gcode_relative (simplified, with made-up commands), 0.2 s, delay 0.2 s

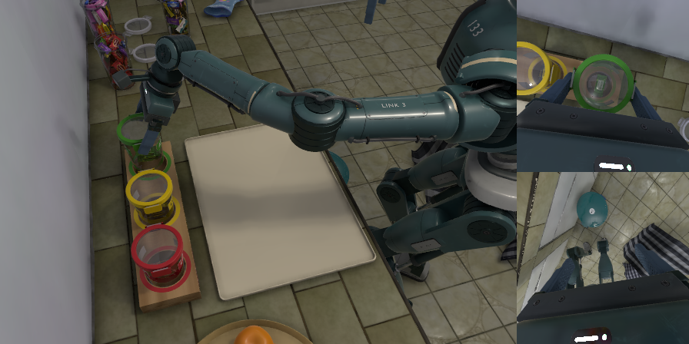R 371 -190 194, 0 0 -100, 0 -100 0, 110. L 676 457 140, 35 35 -87, 70 -71 -1, 98. Base. Camera 146 897 772, 31 -56 -77, -88 -48 0

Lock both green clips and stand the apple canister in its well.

T2 G91 G1 X-0.9 Y-0.5 Z-4.6 A0.0 B0.0 C0.0 S87.8
